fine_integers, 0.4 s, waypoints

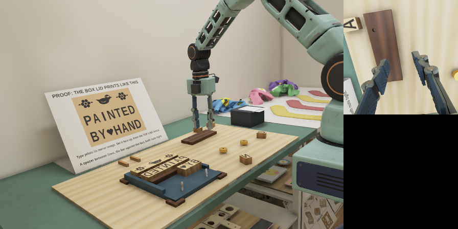R 571 -122 79, -1 1 -100, -99 -16 1, 48. Base. Camera -134 728 379, 70 -68 -22, -71 -70 -8
57068,-12212,7899,-23963,20316,130,4807,0,0,0

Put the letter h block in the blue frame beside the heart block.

65086,-26915,6966,-24833,19308,-26,4807,-19,13,-1
